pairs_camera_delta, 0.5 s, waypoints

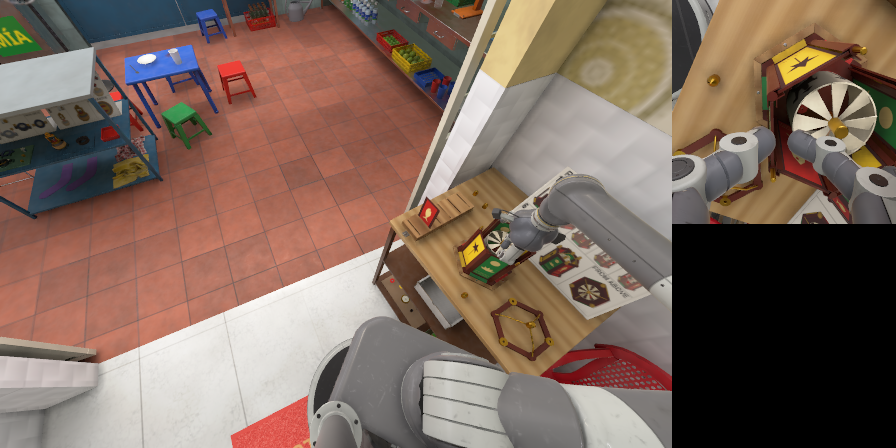R 506 72 784, 5 45 89, 53 -77 36, 9, tips 0 -19 175, 30 97 175, 0 13 178, -30 96 175. Base. Camera 924, -1 -52 -86

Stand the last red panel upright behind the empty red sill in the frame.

position x=-66 y=-82 z=+28 rotation rx=+0.2 ry=+5.9 rz=+9.8 grip=+19 thumb thumb_x=+0 thumb_y=-8 thumb_z=+0 index index_x=+0 index_y=+26 index_z=-17 middle middle_x=+0 middle_y=+11 middle_z=+0 ring ring_x=+0 ring_y=+28 ring_z=-17 | base forward=+0 left=+0 turn_left=+0.0
